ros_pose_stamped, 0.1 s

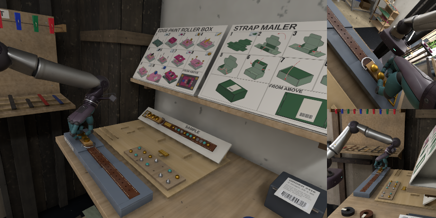R 479 100 35, 1 0 -100, -96 -29 -1, 10, tips 17 27 106, 18 62 109, 6 43 73, -10 40 66, -22 39 60. Base. Camera 207 -605 402, 69 66 -30, 71 -70 8
pose: {position: {x: 0.4785, y: 0.0997, z: 0.0349}, orientation: {x: -0.802, y: 0.597, z: -0.003, w: 0.001}}
gripper: {position: 0.0102}
thumb: {thumb_x: 0.0174, thumb_y: 0.0275, thumb_z: 0.1064}
index: {index_x: 0.0177, index_y: 0.0623, index_z: 0.1085}
middle: {middle_x: 0.0060, middle_y: 0.0431, middle_z: 0.0735}
ring: {ring_x: -0.0099, ring_y: 0.0398, ring_z: 0.0663}
little: {little_x: -0.0217, little_y: 0.0391, little_z: 0.0597}
base: {forward: 0.0000, left: 0.0000, turn_left: 0.000}

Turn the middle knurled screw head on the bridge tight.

pose: {position: {x: 0.4809, y: 0.0988, z: 0.0345}, orientation: {x: -0.617, y: 0.787, z: -0.003, w: 0.000}}
gripper: {position: 0.0000}
thumb: {thumb_x: 0.0178, thumb_y: 0.0361, thumb_z: 0.1028}
index: {index_x: 0.0192, index_y: 0.0559, index_z: 0.1039}
middle: {middle_x: 0.0060, middle_y: 0.0432, middle_z: 0.0710}
ring: {ring_x: -0.0099, ring_y: 0.0397, ring_z: 0.0633}
little: {little_x: -0.0207, little_y: 0.0390, little_z: 0.0567}
